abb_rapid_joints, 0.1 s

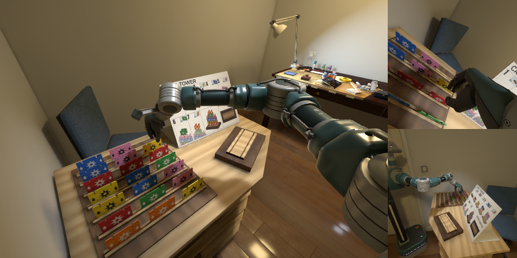R joints 80 73 -83 95 56 -66 58, 580 -429 132, -1 -1 -100, 88 -48 0, 16, tips 15 31 124, 24 62 125, 6 62 126, -10 40 66, -21 39 59. Torso joints 661. Base. Camera 253 30 544, 29 -78 -56, -93 -36 2
MoveAbsJ [80.1,73.1,-83.0,94.8,56.0,-66.0,57.5], vmax, fine, tool0;
g_MoveTo 16.3;
Set_thumb [15.2,31.0,124.3];
Set_index [23.6,62.1,125.5];
Set_middle [5.9,62.3,125.5];
Set_ring [-10.1,40.3,65.7];
Set_little [-21.1,38.7,59.2];
Set_torso [661.0];
Set_base [0.0,0.0,0.0];

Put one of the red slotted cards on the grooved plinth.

MoveAbsJ [77.5,72.8,-83.7,93.6,54.4,-63.2,59.1], vmax, fine, tool0;
g_MoveTo 16.4;
Set_thumb [15.0,31.4,124.0];
Set_index [23.6,61.8,125.0];
Set_middle [6.0,62.6,125.6];
Set_ring [-10.2,40.6,66.0];
Set_little [-20.8,38.8,59.2];
Set_base [0.0,0.3,0.0];
